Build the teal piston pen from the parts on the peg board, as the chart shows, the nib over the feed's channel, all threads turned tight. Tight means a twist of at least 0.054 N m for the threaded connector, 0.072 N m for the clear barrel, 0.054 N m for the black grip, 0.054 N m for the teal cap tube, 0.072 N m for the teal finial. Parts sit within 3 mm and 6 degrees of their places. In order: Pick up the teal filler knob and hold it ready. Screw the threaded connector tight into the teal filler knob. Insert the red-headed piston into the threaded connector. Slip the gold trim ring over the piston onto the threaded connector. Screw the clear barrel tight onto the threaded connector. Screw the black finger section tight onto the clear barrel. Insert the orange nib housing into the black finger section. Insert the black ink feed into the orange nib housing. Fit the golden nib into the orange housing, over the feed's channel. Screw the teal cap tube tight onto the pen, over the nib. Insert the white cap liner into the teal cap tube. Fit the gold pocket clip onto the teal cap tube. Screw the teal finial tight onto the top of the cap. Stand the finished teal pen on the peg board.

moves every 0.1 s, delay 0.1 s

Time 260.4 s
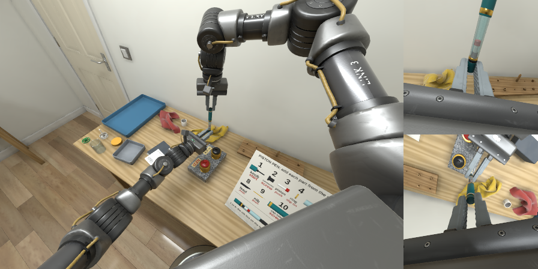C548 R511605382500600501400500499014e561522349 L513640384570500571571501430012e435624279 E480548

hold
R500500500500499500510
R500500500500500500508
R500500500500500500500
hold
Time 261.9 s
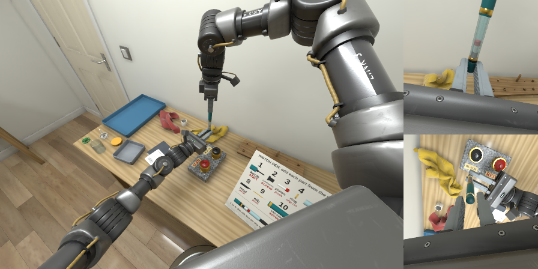C548 R511606382500600501513501401022e559516346 L513640384570500571571500430012e435624279 E480548

R500500500500444499500
R500500499500444499500e499500500
R500499500500443500500e502501501
R500500500500443500500
R500500500500444499500e500501500
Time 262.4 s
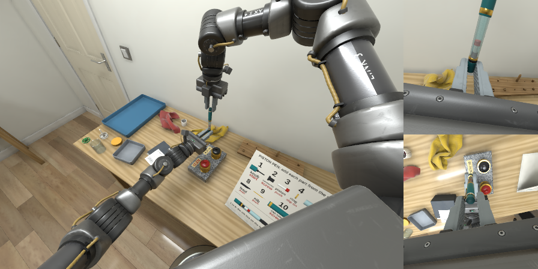C548 R511605382500600501588500452022e559516346 L513640384570500571571500430012e435624279 E480548

R500499499500443499500
R500500500500444500500e502502501
R500500500500443500500
R500500500500443500500e501501501
R500499500500443499500e501502501
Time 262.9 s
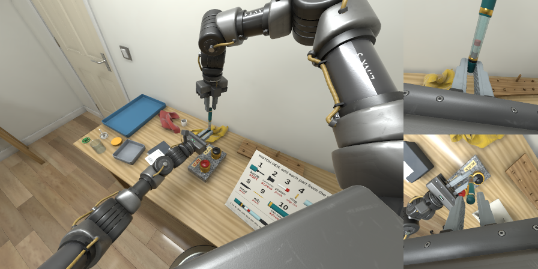C548 R511605382500600501579500561022e559515346 L513640384570500571571500430012e435624279 E480548

R500500500500443499500
R500500499500444500500e499500500
R500500499500444500500e502501500
R500500500500443500500e502503501
R500499500500443499500
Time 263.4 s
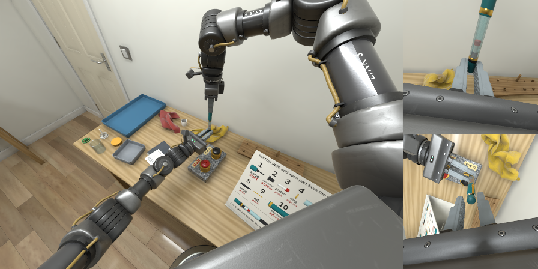C548 R511605382500600501487499599022e559516346 L513640384570500571571500430012e435624279 E480548

R500500500500443499500e500500500
R500500499500457500500
R500500500500478500500
hold
hold
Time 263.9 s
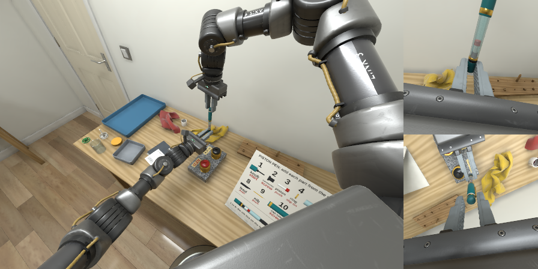C548 R511605382500600501432499573022e559515346 L513640384570500571571500430012e435624279 E480548

R500500500500501500478
hold
hold
hold
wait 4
R500499499500523500500
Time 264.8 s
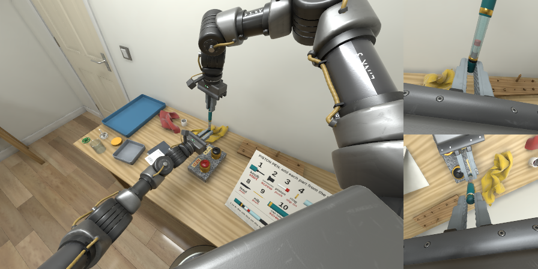C548 R511605382500600501432499574014e559515346 L513640384570500571571500430012e435624279 E480548

R500500499500546500500
R500500500500556501500
R500500500500556501500
R500500500500556500500e500505502
R500500499500557500500e499500500
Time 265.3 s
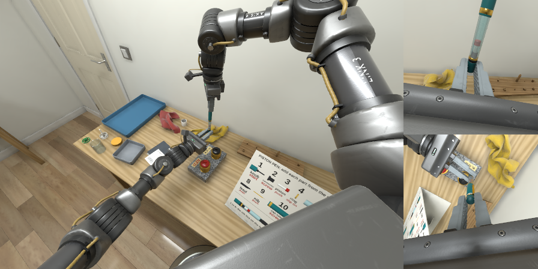C548 R511606382500600501510499599014e560520348 L513640384570500571571500430012e435624279 E480548

R499499499500557501500e500498499
R500499499500557501500
R500500500500556500500e500500500
R500500500500557500500e499499500
R500500500500556500500e499498499
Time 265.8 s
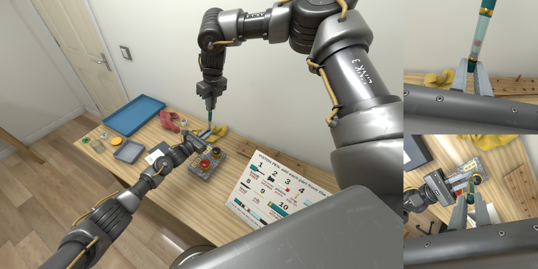C548 R511606382500600501591499541014e560520348 L513640384570500571571501430012e435624279 E480548

R500500499500557501500e501500500
R499499499500557501500e500499500
R500500500500557501500e501500500
R500500500500557500500e499501500
R500500500500556500500e500501500
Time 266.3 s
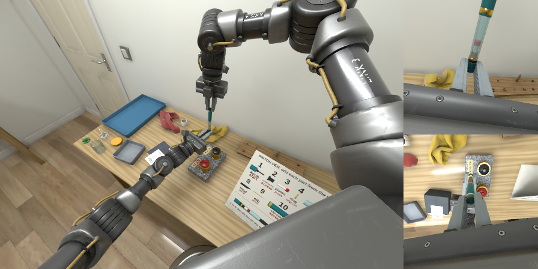C548 R511606382500600501586501449014e561520348 L513640384570500571571501430012e435624279 E480548

R500500500500557501500e500499500
R500500499500557501500e501500500
R500500499500557500500e498500500
R500500500500556500500e499501500
R500500500500556501500e500499500
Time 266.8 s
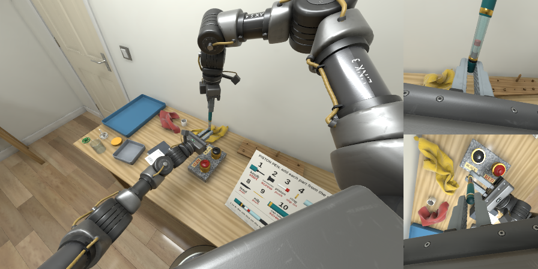C548 R511606382500600501489501401014e560520348 L513640384570500571571501430012e435624279 E480548

R500500500500556501500e501500500
R500500500500557501500e500499500
R500500499500557501500
R500500499500557500500
R500500500500554500500e501502500
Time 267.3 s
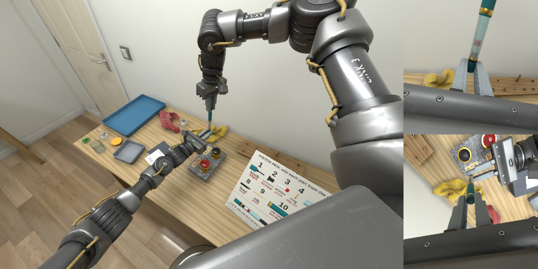C548 R511606382500600501409501459014e561522349 L513640384570500571571501430012e435624279 E480548

R500500500500534500500
hold
hold
hold
R500500500500500500510
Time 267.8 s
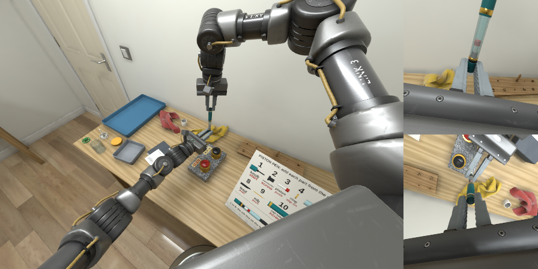C548 R511606382500600501400500499014e561521349 L513640384570500571571501430012e435624279 E480548

R500500500500500500508
hold
hold
R500500499500496500500
R500500499500477500500e498494498
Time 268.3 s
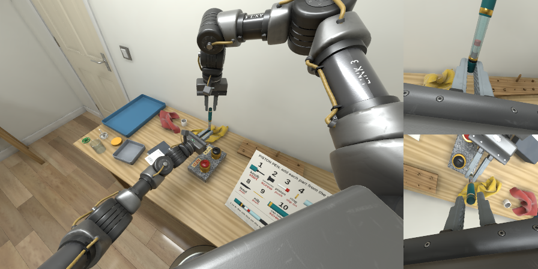C548 R511606382500600501400500499022e561521349 L513640384570500571571500430012e435624279 E480548

R500500500500456500500
R500499500500445500500
R500499500500444499500e495488495
R500500500500444499500
R500500500500443499500e498495498
